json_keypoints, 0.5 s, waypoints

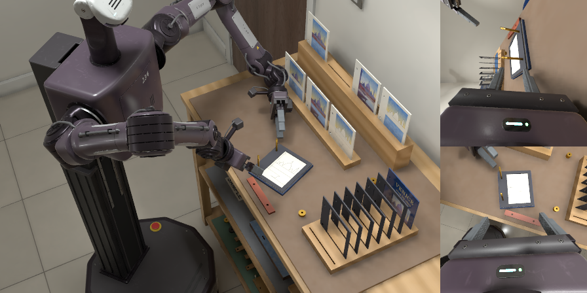R 384 102 153, 25 51 -83, 94 -32 9, 110. L 408 342 60, 42 -86 -28, -19 22 -96, 40. Base. Camera 874 -925 1498, -32 59 -74, 90 42 -6
{"right": {"points": [354.0, 41.6, 252.3, 322.6, 122.7, 147.1, 445.4, 81.8, 159.2]}, "left": {"points": [357.4, 445.0, 94.2, 402.4, 348.2, 31.6, 414.1, 335.2, 89.3]}, "base": [0.0, 0.0, 0.000]}

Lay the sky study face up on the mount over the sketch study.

{"right": {"points": [353.6, 41.4, 252.4, 322.3, 122.5, 147.2, 445.1, 81.5, 159.4]}, "left": {"points": [355.3, 443.5, 142.0, 402.4, 361.3, 62.4, 404.6, 333.1, 115.6]}, "base": [0.1, 0.0, 0.000]}
